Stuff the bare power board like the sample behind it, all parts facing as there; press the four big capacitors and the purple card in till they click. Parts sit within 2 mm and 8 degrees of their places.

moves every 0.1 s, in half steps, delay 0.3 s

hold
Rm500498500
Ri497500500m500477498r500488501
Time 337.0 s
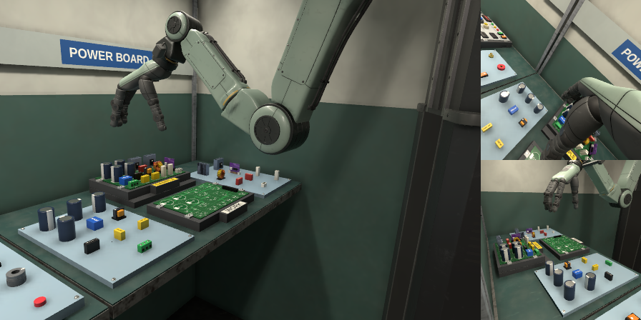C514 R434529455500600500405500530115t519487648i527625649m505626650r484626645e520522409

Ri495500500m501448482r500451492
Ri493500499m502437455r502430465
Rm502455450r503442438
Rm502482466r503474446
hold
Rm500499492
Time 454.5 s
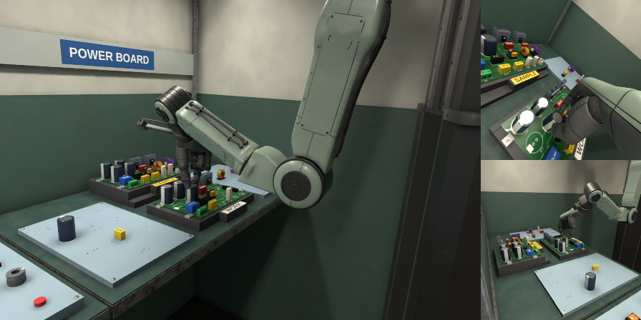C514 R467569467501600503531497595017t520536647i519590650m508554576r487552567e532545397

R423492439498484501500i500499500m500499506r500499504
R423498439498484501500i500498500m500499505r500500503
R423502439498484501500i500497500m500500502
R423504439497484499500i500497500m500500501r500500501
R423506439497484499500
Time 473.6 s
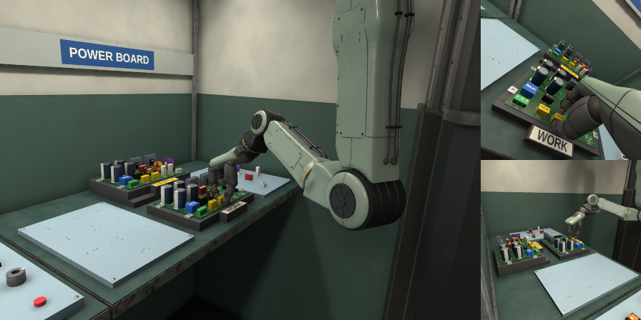C514 R490582466497600502423496564002t520542648i522572650m508554576r487551568e553545373

Rt500498500m500500501r500499501
Rt499497500m500498504r500498506
R500486500i499500500m500497506r500497508
R500462500i499500500m500501506r500498508
R503448512t500499500m500500505r500499506
R509448532
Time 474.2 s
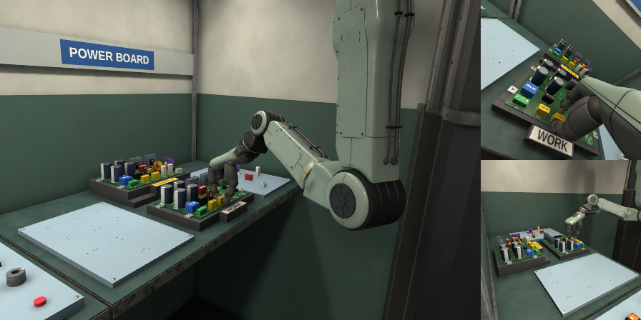C514 R490582466497600502423496564005t520539648i522575650m508553578r487550570e553545373

R516456557499498498500t500496500i500504500m500500503
R523468578t500492500i499507500m500500503
R527480590499498498500t500490500i499510500r500500501
R528488592499498498500m499500503
R528492592499498498500
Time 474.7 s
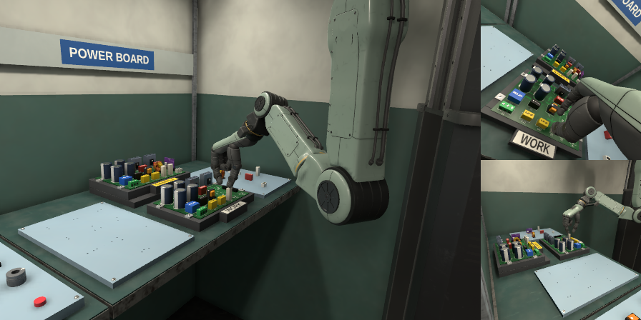C514 R492570473497600503423496563008t519537648i521576650m508552585r487548579e549546382

R528496592
R528500592501498497500
R529504594
R528508592500498500500
R528510592500496500500
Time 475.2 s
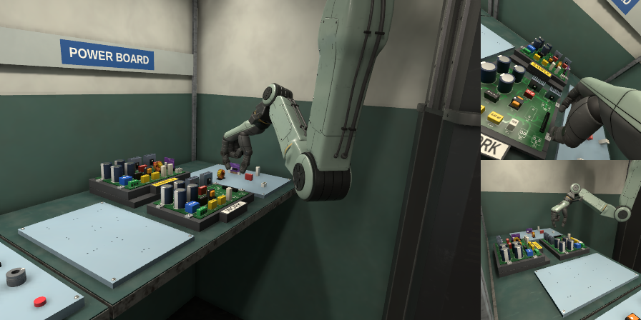C514 R500567499498600501421498562023t519527648i520585650m508552589r487548580e543545406

R528514592
R527520590502498499500
R525526580
R520530566502498499500
R514532546
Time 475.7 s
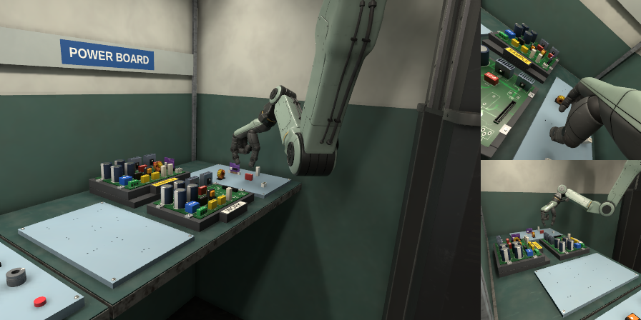C514 R508570525499600500420499559023t519527648i520586650m508552589r487548580e543538429

R508530526
R502522511502500499500
hold
R497502499
R499502498502500499500
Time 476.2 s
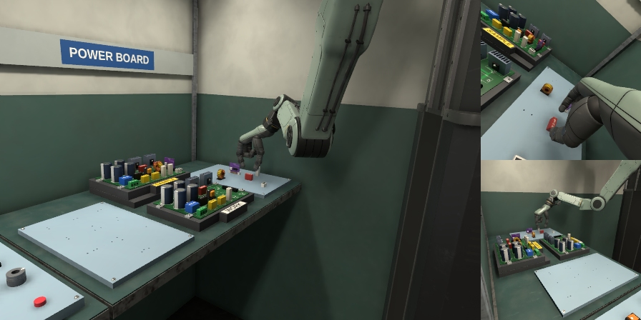C514 R513578541499600499419500558023t519527648i520586650m508552589r487548580e544532443

R500500500
R500508500
R499522498500504500500
R499532498t500504500i500497500
R500530500500502500500t500505500i500495500
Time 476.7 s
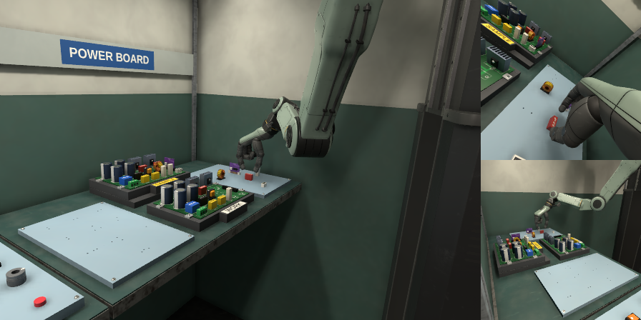C514 R513579541500600500419500558023t519527648i520586650m508552589r487548580e544532443

R500520500t500505500
Rt500504500i500495500
Rt500503500i500495500
Rt500503500i500495500
Ri500496499
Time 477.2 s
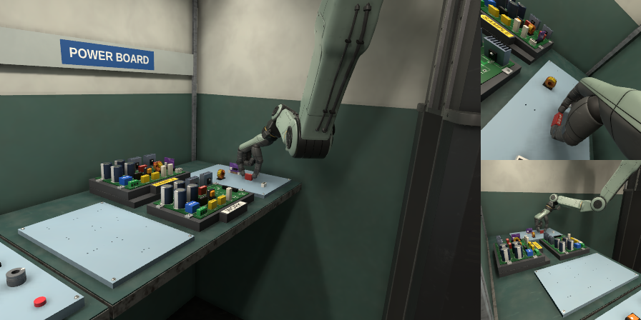C514 R513586541500600500420500560016t519531648i520582650m508552589r487548580e544532442

Rt501510498i502490497m500500498r500501497
Rt502517495i503484495m501500496r500500496
R500488500t502519495i503483495
R500464500t501519495i502482495m500500496r500500497
R497456495500508500500m500500496r500500497
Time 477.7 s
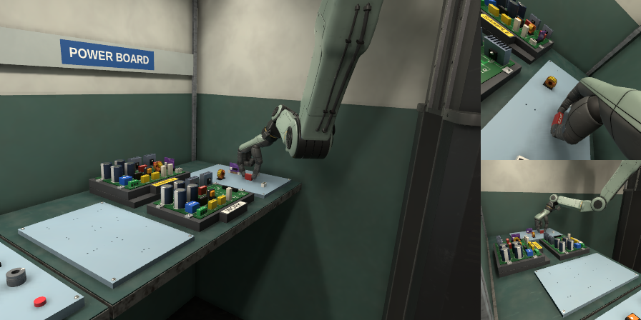C514 R513586541500600500420500560013t520533649i521578650m508552589r487548579e544532442

R491464487500524500500m500500496r500500497
R483476475500534500500t502519495m500500496r500500497
R475480466500536500500m500500496r500501497
R472486461500536500500
R472490461500536500500m500501497r500501497
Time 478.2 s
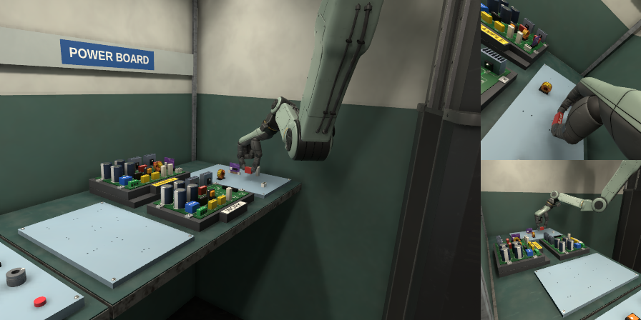C514 R512578540500600500425500566011t519534648i520578650m508552582r487548573e543534439

R472492461500536500500
R472494461499536498500
R472496461499536498500m500501499r500502499
R471498460500536500500
R471498460500536500500
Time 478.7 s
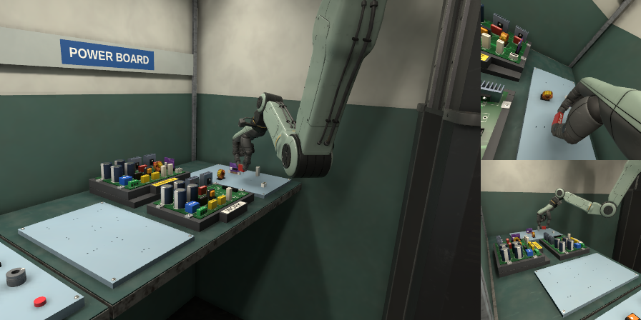C514 R505574530500600500453500588012t519535649i520578650m508553577r487550569e539540424

R471498460500536500500
R471500460500536500500
R472502461498536501500
R470502462498536501500
R470504462499536498500
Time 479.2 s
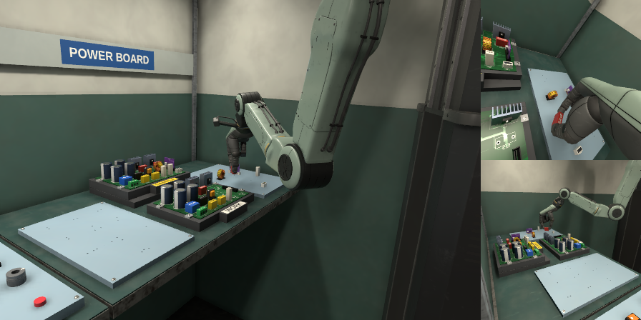C514 R497573519500600501486499599012t519535649i520578650m508554576r487552568e536543413

R471506460499536498500
R471508460500536500500
R474510465500536500500
R478512471497536499500
R484514480497536499500
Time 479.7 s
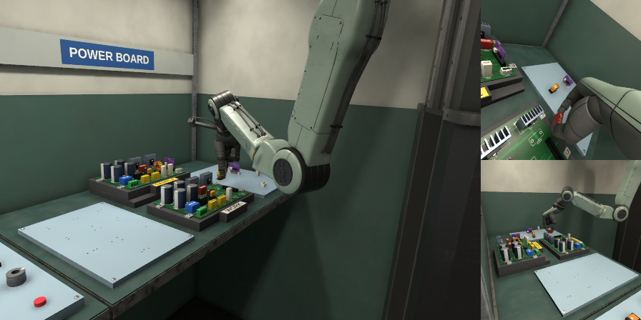C514 R489574508500600500522500598012t519535649i520578650m508554576r487552568e532544409

R491516489498536501500
R495510496500526500500
R499504498499512498500
hold
hold
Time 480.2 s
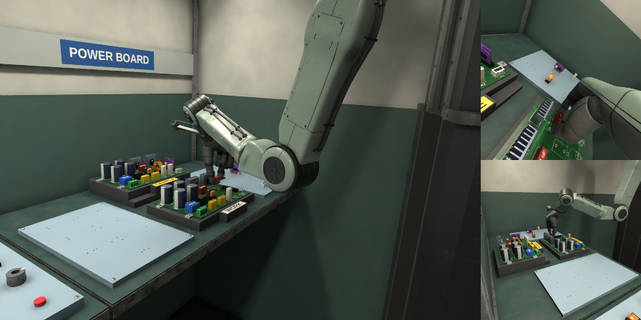C514 R483578500500600500554500584012t519535649i520578650m508554576r487552568e527542411

hold
hold
R499504498
R499506498
R502508499
R500508500
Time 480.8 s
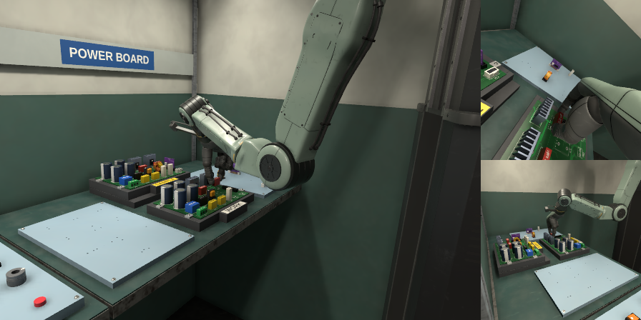C514 R483579500501600500559500581012t519535649i520578650m508554576r487552568e525542412

R500508500
R500510500
R500514500
R500498500
hold
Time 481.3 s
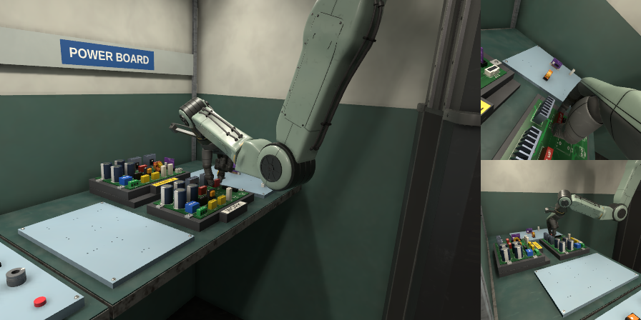C514 R483580500500600500559500581012t519535648i520578650m508554576r487552568e526542412

hold
hold
hold
hold
Rt503518494r499500499
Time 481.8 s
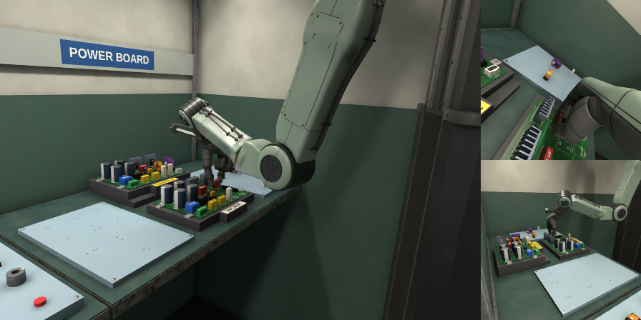C514 R483580500501600500559500581012t519535649i520578650m508554576r487552568e526542412

R500498500
hold
R500498500
R500502500
R500506500
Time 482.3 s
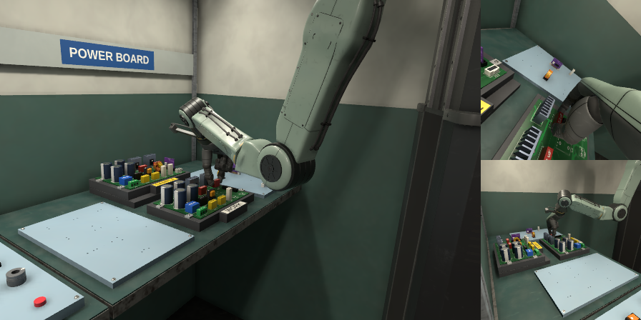C514 R483580500501600500559500581012t520535648i520578650m508554576r486552567e526542412

R500510500
R500510500
R500506500
hold
hold
R500504500t501509498i502491498
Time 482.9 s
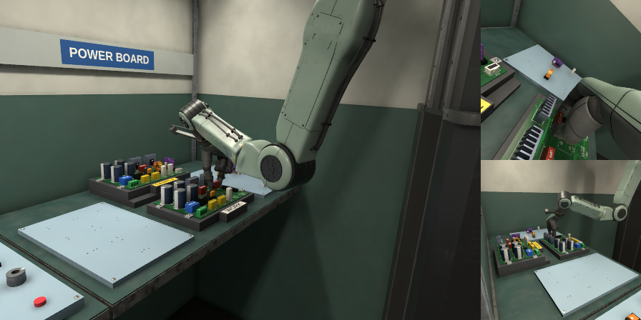C514 R483582500501600500559500581012t520535648i520578650m508554576r486552567e526542411

Rt500501500i500499500
Rt500499500i500501500
hold
Rt500499500i500501500
hold
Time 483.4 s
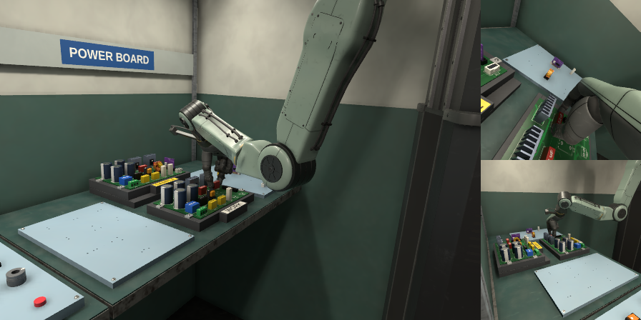C514 R483582500501600500559500581014t520533648i520579650m508554576r486552567e526542411

Rt500496500i499504500
hold
Rt500498500m500499503r500499502
Rm500498508r500499506
R500486500m500498509r500499507
R500462500m500500508r501499507
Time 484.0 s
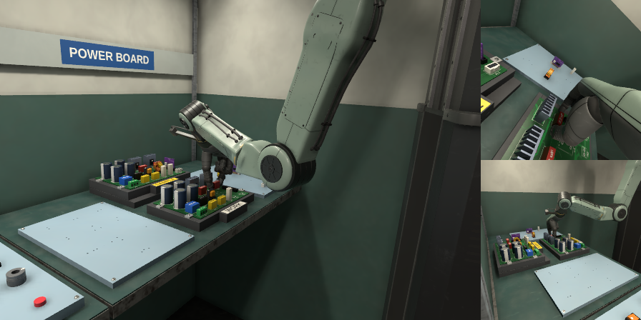C514 R483582500501600500559500581020t520530648i520583650m508554576r486552567e526542411

R503446512500502500500t500499500m499500506r501499506
R508444533500504500500m499500503r501498505
R516454559500504500500t500503500i501495499m500500503r500499503
R521468582500506500500i501493500
R524480597500508500500t500504500m500501501
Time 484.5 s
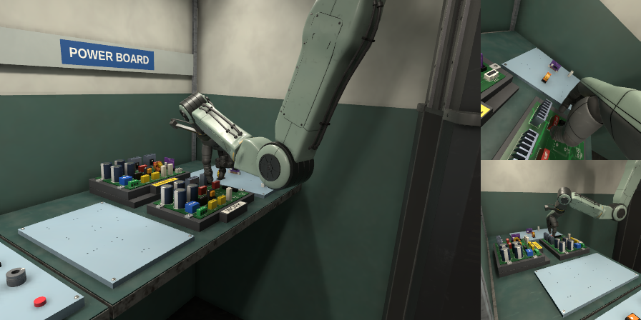C514 R484575501500600500559500581020t520529648i520584650m508552587r487549577e524541413

R525488601500508500500t499503500i500495500
R526496600502506499500t499503501i500496500
R526502600502506499500t500503501
R525506601503508501500t500501500
R525512601503508501500t500503500
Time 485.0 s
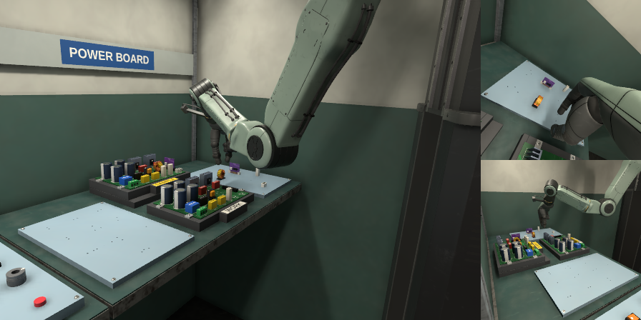C514 R489567524500600499564501577013t520533648i521577650m508553589r487548579e519534430

R523516593503506501500
R521518578503506501500t500502500
R515522558503506501500
R507524536503506501500
R502518518
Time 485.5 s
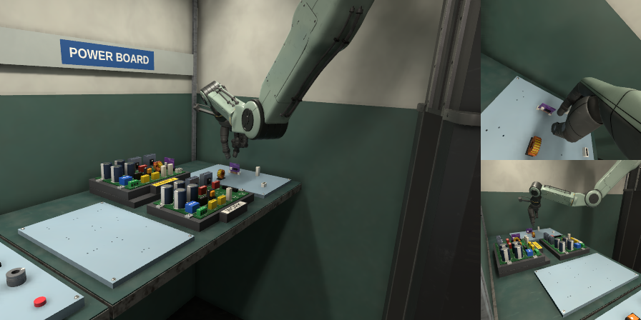C514 R496569551501600499569500572008t519537649i521575650m508553589r487548579e516521450

R502508506
hold
hold
R499500498
R499512498
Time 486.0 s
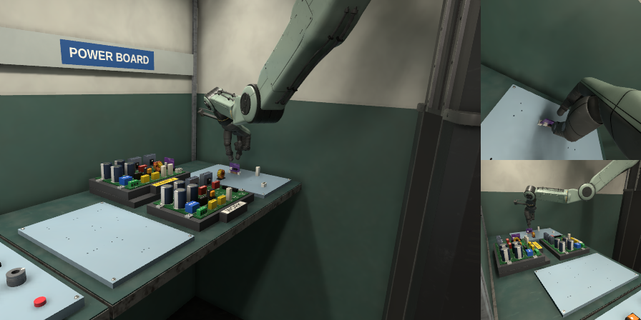C514 R498574561500600500572500570007t519538649i521575650m508553589r487548579e515514458

R500532500500502500500
R501538502t500504500i501495500
R501530502t500506500i501494500
R500520500t500506500i501494500
Rt500506500i501494500
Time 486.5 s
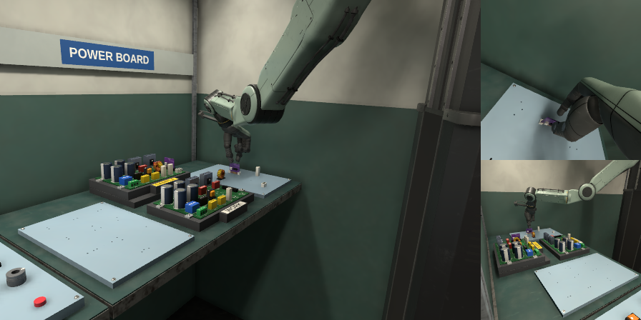C514 R499577561500600500572500569007t519538649i521575650m508553589r487548579e515513458

Rt500505500i501494500
Rt500505500i501494500
Rt500508497i501491497
Rt503524490i504475489m500500497r500500497
Rt505539480i507464479m500500496r500500496
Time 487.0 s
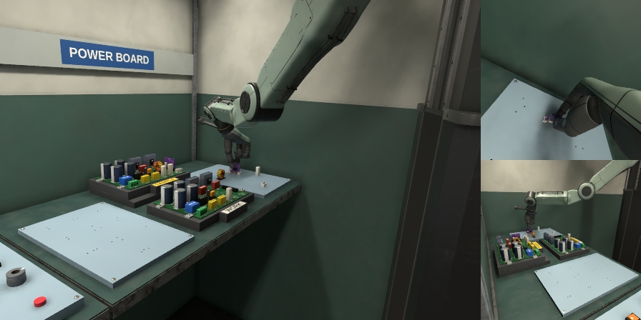C514 R499582561500600500572500569000t520546649i522566651m508553589r487548579e515513459

Rt507544476i509461475m500500496
Ri509459475m500500496r500500497
Rm500500496r500500497
Rm500500496r500500497
Rt507541478m500500496r500501497
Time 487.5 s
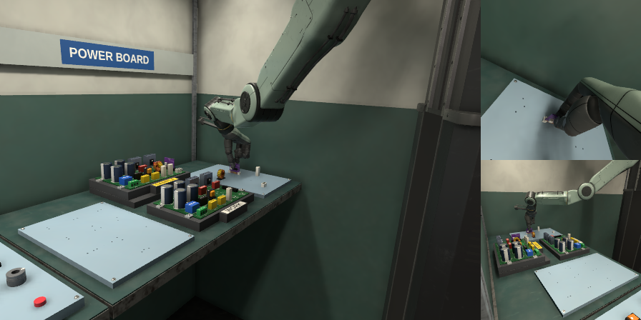C514 R499582561500600500572500569000t519549648i523563650m508553586r487548576e515513459

Rm500500496r500501497
R499486498
R500460500m500501497r500501497
R498448487
R498456461
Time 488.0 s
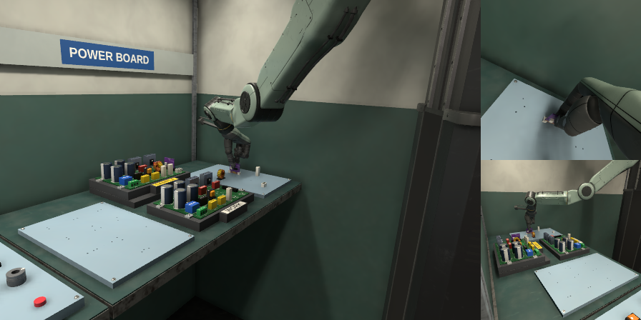C514 R499582561500600500572500569000t519549648i522563650m508553579r487549571e515513459

R498470439502500499500t508540478i509458474r500502499
R497478423502500496500
R494486412502500496500
R493492403502500496500
R493496396502500496500
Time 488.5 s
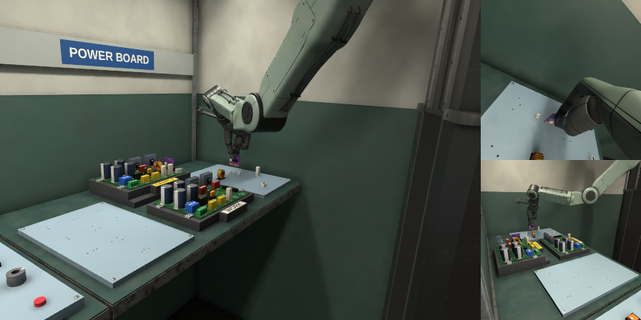C514 R498571554500600501572499569000t518550648i522563650m508554576r487551568e516520451

R494500394
R494502394502500496500
R494504394502500496500
R493508396502500496500
R494514408
